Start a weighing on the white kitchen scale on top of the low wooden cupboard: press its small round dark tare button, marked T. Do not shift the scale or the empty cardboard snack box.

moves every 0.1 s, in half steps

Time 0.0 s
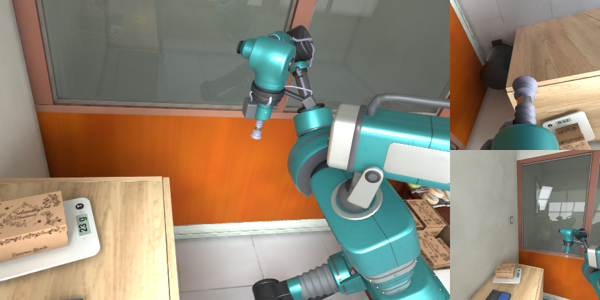C537 R539607407500600500519500402040e562577472

hold
R485504498499500502500
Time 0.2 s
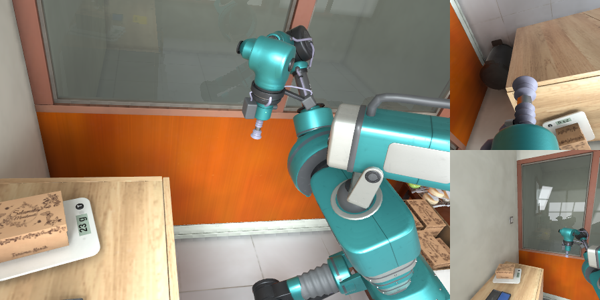C537 R538607407500600500519500402040e562577472

R463510496494502506500
R437518495491506509500
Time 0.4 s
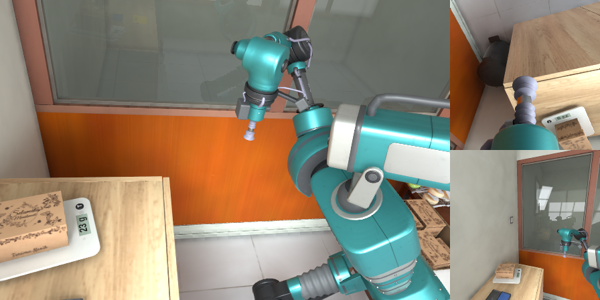C537 R533608407497600497518498402040e561577472

R415524492487508511500
R405528491486506513500
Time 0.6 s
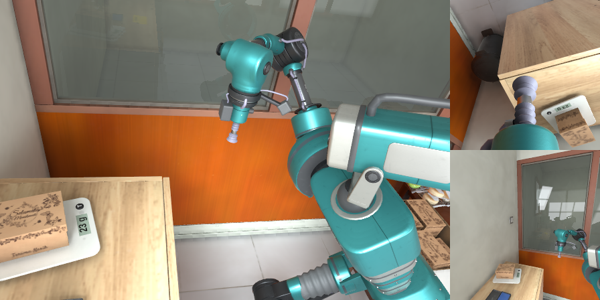C537 R526611406494600494515494401040e558579471

R403528490485506515500
R403530490487508516500
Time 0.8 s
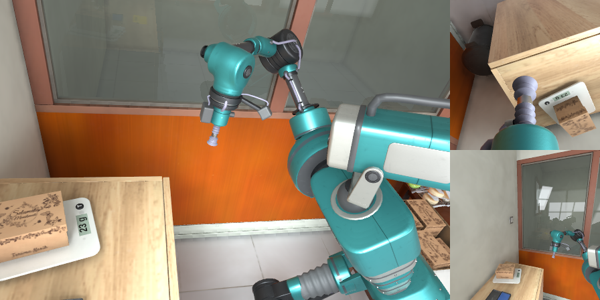C537 R512615405487598487513489401040e554580471

R404530488487508516500
R404530488485508515500
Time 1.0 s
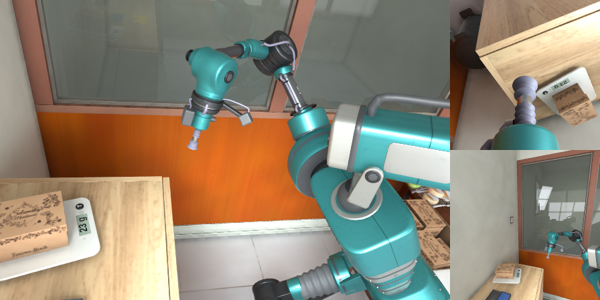C537 R501618403482597483510484402040e550581469

R404532488485508515500
R405536486485508515500
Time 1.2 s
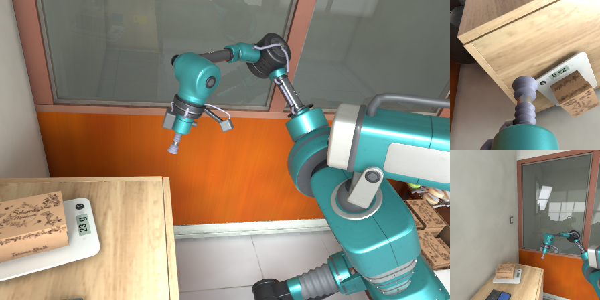C537 R493621402478595479509481402040e546583467

R406536484485508515500
R406538484484508516500
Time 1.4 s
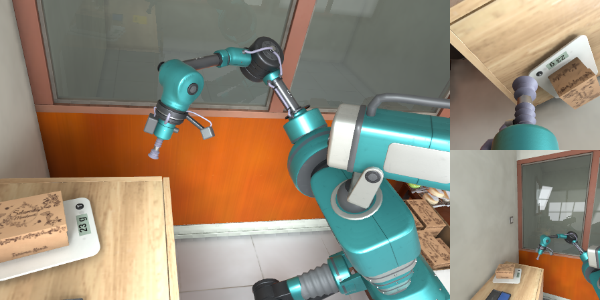C537 R483625401473593475507476403040e542585465

R407540483486506517500
R410542480485508515500
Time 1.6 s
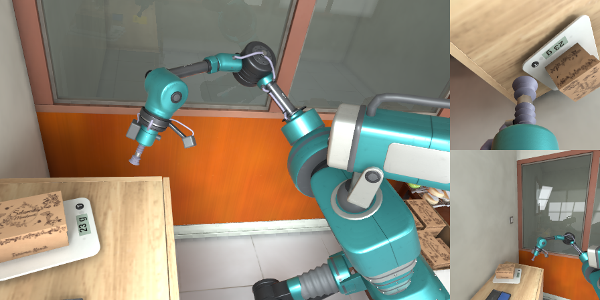C537 R470631398465589470506470405040e537588462

R411546478485508515500
R419548478485506515500
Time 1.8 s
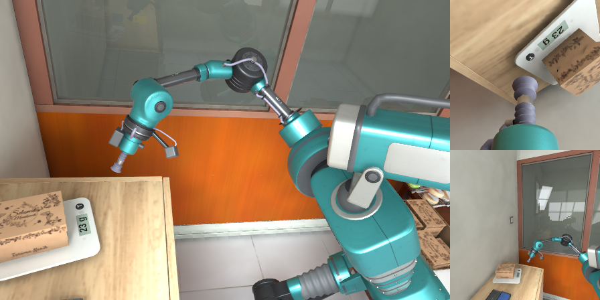C537 R463635397461586467505466406040e532592459

R429550475486506513500
R446546477489506512500
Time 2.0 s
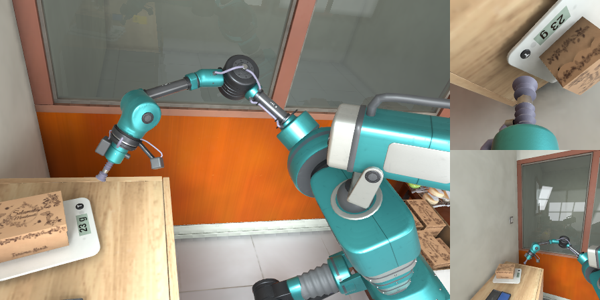C537 R453642393456582463504461408040e528596456

R464536482492506510500
R481522489494504506500
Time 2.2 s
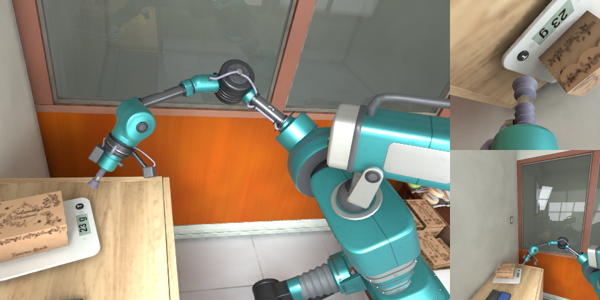C537 R450645392452579462503459409040e525599454

R492508493
hold
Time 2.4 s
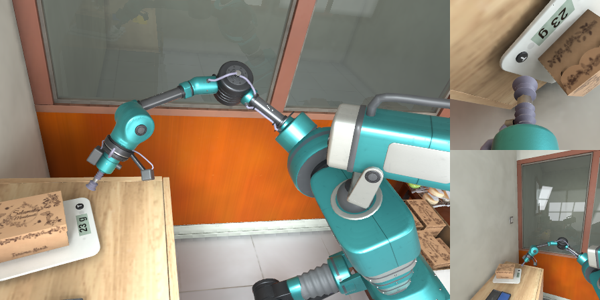C537 R449646391452579462504458409040e525600454

hold
R498502499
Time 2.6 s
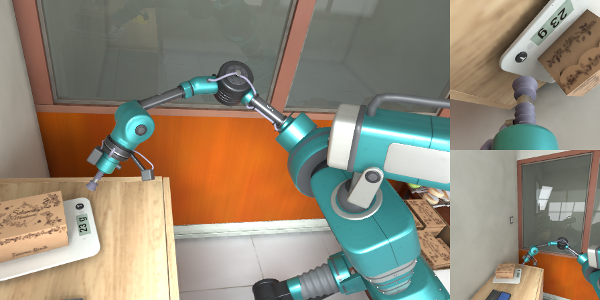C537 R449646391452579462504458409040e525600453

R489516491
R477528483
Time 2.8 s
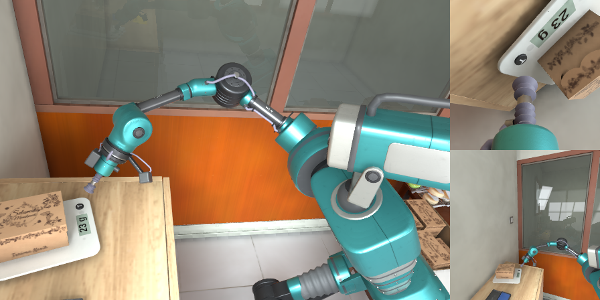C537 R447648390452579462504458409040e524601452

R472534480e478536478
R476536482e478538478
